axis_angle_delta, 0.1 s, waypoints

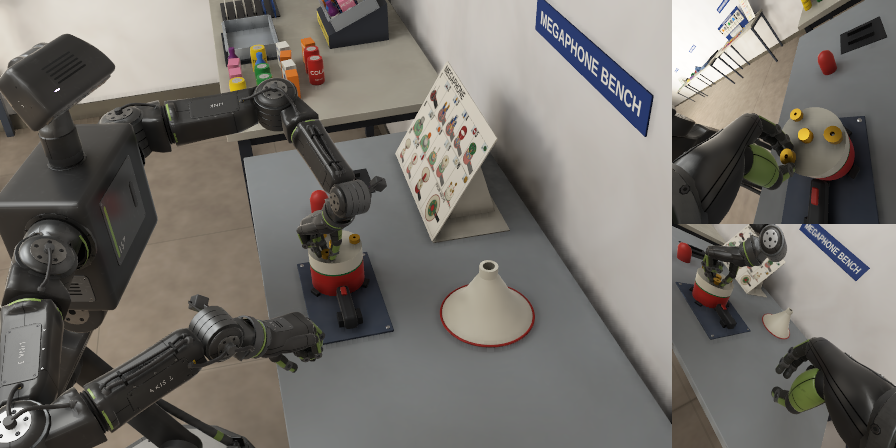R 448 -223 203, 15 15 -98, 70 68 21, 19, tips 15 30 124, 24 64 125, 6 64 125, -10 40 66, -21 39 59. L 440 166 121, -1 0 -100, 78 -63 -1, 15, tips 15 -31 124, 25 -61 125, 7 -60 126, -10 -43 56, -22 -41 51. Base. Camera 683 -1133 1163, -13 80 -59, 99 10 -8

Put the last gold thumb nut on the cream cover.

right position: 0.0 0.0 0.0; rotation: -0.42 0.28 0.87 0.5; gripper: 2.0; thumb: 0.0 0.0 0.0; middle: 0.0 0.0 0.0; ring: 0.0 0.0 0.0; little: 0.1 0.0 -0.1
left position: 0.0 0.0 0.2; rotation: 0.01 0.01 1.00 7.5; gripper: 1.4; thumb: 0.0 0.2 0.0; index: 0.0 0.0 0.0; middle: 0.0 -0.1 0.0; ring: 0.0 0.0 0.0; little: 0.1 0.2 0.2
base: -0.1 0.1 0.0
